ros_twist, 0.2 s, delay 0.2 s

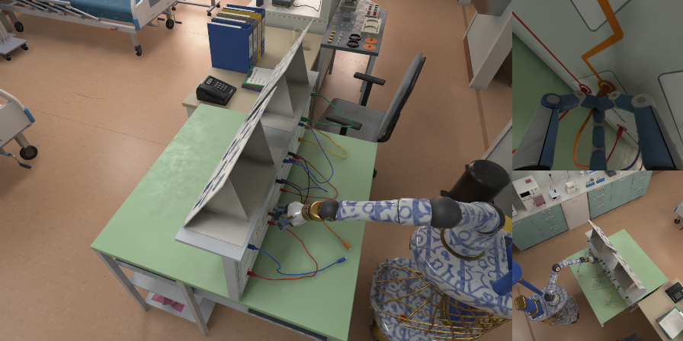R 767 199 127, 78 -5 -63, 24 -90 36, 0, tips 0 -8 134, 5 3 130, -7 7 135. Base. Camera 578 868 1185, 25 -61 -75, -93 -37 0

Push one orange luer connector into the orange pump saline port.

twist: {linear: {x: 0.021, y: 0.001, z: 0.000}, angular: {x: 0.00, y: 0.00, z: 0.00}}
gripper: {position: 0.005}
thumb: {thumb_x: 0.000, thumb_y: 0.000, thumb_z: 0.000}
index: {index_x: 0.000, index_y: 0.000, index_z: 0.000}
middle: {middle_x: 0.000, middle_y: 0.000, middle_z: 0.000}
cmd_vel: {linear: {x: 0.000, y: 0.000}, angular: {z: 0.00}}
